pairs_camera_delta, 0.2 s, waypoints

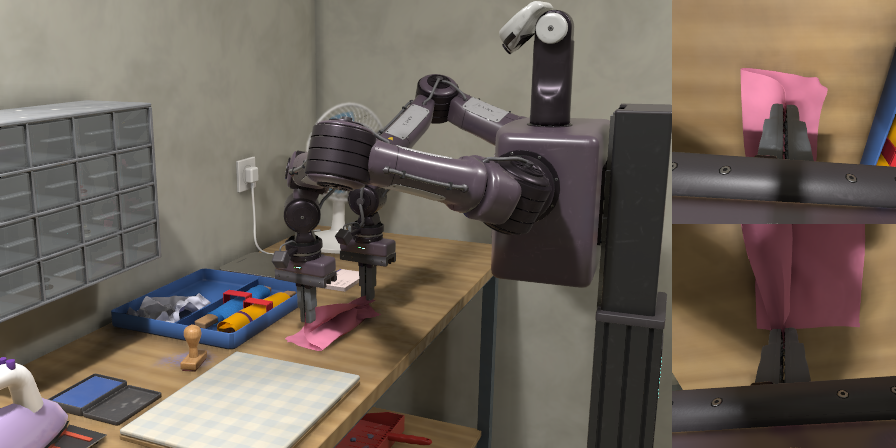R 68 148 1655, 1 97 24, -85 -11 51, 2. L -54 176 1493, 4 95 30, -85 -12 51, 2. Base. Camera 1405, -1 -97 -24

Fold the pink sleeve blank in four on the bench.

R: position x=-6 y=+6 z=+7 rotation rx=+0.0 ry=-0.3 rz=-0.3 grip=-2 | L: position x=-10 y=+9 z=+9 rotation rx=+1.2 ry=-1.7 rz=-1.1 grip=+1 | base forward=+1 left=+0 turn_left=+0.0
